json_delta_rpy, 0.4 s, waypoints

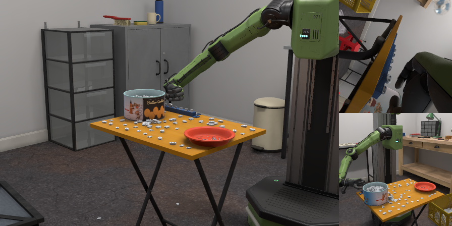R 334 -534 47, 100 3 -5, -3 100 9, 7, tips 17 31 107, 18 62 108, 6 44 74, -10 40 66. Base. Camera 1781 613 444, -77 -60 -24, -62 79 1

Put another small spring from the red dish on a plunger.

{"arm": {"position": {"x": -0.6, "y": 0.6, "z": 102.2}, "rotation": {"roll": 0.0, "pitch": 0.0, "yaw": -0.1}, "thumb": {"thumb_x": 0.0, "thumb_y": 0.1, "thumb_z": -0.1}, "index": {"index_x": 0.0, "index_y": -0.3, "index_z": 0.0}, "middle": {"middle_x": -0.1, "middle_y": 0.1, "middle_z": 0.2}, "ring": {"ring_x": 0.0, "ring_y": 0.1, "ring_z": -0.6}}}
